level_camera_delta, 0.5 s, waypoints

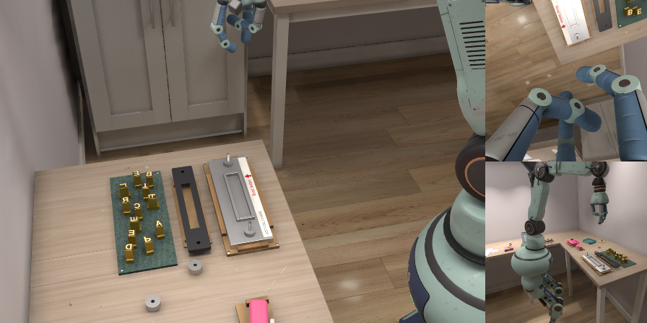R 0 588 1016, 1 100 -1, -78 1 62, 33, tips 0 28 102, 19 11 147, -19 11 147. Base. Camera 922, 0 65 76, 100 0 0

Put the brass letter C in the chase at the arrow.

R395569441500619500499t500500500i500500500m500500500 B500500500
